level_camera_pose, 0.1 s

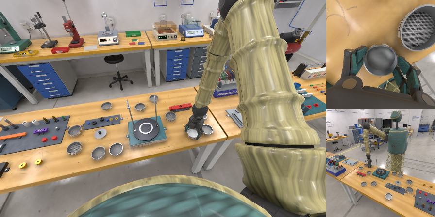R 207 756 500, 0 100 0, 73 0 -68, 79. Base. Head -15 46. Camera 782, 0 72 69, 100 0 0
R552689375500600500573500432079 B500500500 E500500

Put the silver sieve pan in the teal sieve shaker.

R552688375500600500573500432068
